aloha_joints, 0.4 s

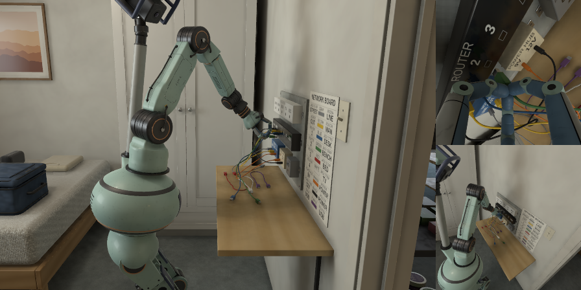R joints -29 19 116 -89 31 -61, 540 166 1030, 69 -17 -70, -68 18 -71, 0, tips 0 -7 131, 8 3 133, -7 3 134. Torso joints 285. Base. Camera -144 -1226 1344, 29 93 -23, 96 -30 1
[-0.505, 0.336, 2.019, -1.546, 0.549, -1.059, 0.00, 0.000, -0.007, 0.131, 0.008, 0.003, 0.133, -0.007, 0.003, 0.134, 0.285, 0.000, 0.000, 0.000]

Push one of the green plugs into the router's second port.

[-0.501, 0.351, 2.046, -1.743, 0.584, -0.828, 0.03, 0.000, 0.004, 0.123, -0.011, -0.006, 0.117, 0.012, -0.006, 0.116, 0.285, 0.000, 0.000, 0.000]
